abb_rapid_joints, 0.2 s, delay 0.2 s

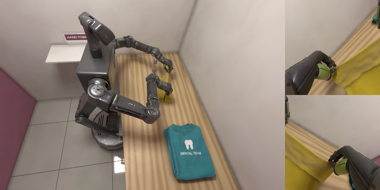R joints 73 16 -93 104 20 -89 96, 515 19 141, 26 2 -97, 96 -7 26, 0, tips 15 47 121, 24 59 126, 4 59 126, -13 52 122, -28 53 109. L joints 38 55 -44 106 42 -49 31, 555 251 142, 25 -10 -96, -93 24 -26, 0, tips 16 -43 123, 23 -58 126, 5 -57 126, -13 -50 121, -27 -51 110. Torso joints 461. Base. Camera 233 -625 1020, 7 56 -82, 100 -2 7
T_ROB_R: MoveAbsJ [73.0,15.7,-93.0,103.9,20.2,-88.8,96.1], vmax, fine, tool0;
T_ROB_R: g_MoveTo 0.0;
T_ROB_R: Set_thumb [15.0,47.0,121.1];
T_ROB_R: Set_index [23.8,58.8,125.8];
T_ROB_R: Set_middle [3.6,59.5,126.1];
T_ROB_R: Set_ring [-12.9,51.5,121.7];
T_ROB_R: Set_little [-27.9,53.1,109.3];
T_ROB_L: MoveAbsJ [38.1,55.3,-43.8,106.2,41.7,-48.9,30.7], vmax, fine, tool0;
T_ROB_L: g_MoveTo 0.0;
T_ROB_L: Set_thumb [15.8,-43.2,122.7];
T_ROB_L: Set_index [22.5,-58.4,126.4];
T_ROB_L: Set_middle [5.4,-56.7,125.6];
T_ROB_L: Set_ring [-12.9,-50.1,121.4];
T_ROB_L: Set_little [-27.4,-51.5,109.6];
Set_torso [461.0];
Set_base [0.0,0.0,0.0];

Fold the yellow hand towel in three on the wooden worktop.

T_ROB_R: MoveAbsJ [71.7,15.3,-95.6,108.5,17.3,-92.8,99.8], vmax, fine, tool0;
T_ROB_R: Set_thumb [21.0,78.8,100.9];
T_ROB_R: Set_index [19.2,34.2,114.4];
T_ROB_R: Set_middle [4.7,44.4,118.8];
T_ROB_R: Set_ring [-12.9,52.3,121.6];
T_ROB_L: MoveAbsJ [31.7,59.4,-42.0,112.1,37.1,-46.4,36.0], vmax, fine, tool0;
T_ROB_L: Set_thumb [20.7,-79.7,100.3];
T_ROB_L: Set_index [19.2,-32.1,113.8];
T_ROB_L: Set_middle [4.9,-43.4,119.4];
T_ROB_L: Set_ring [-12.9,-50.0,121.4];
T_ROB_L: Set_little [-27.3,-51.4,109.6];
Set_base [-0.1,0.0,0.0];
